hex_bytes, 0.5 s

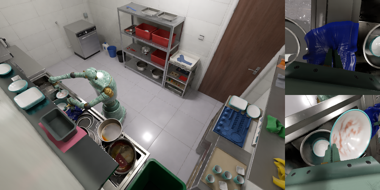R -1239 1586 1403, 30 91 -28, 56 -41 -72, 2. L -1001 1673 1101, -22 95 -20, -69 -1 72, 6. Base. Camera 2499, 1 76 65, 100 -1 0

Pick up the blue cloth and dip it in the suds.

800800800800800800FFF9B280D274800800800F5F800800800
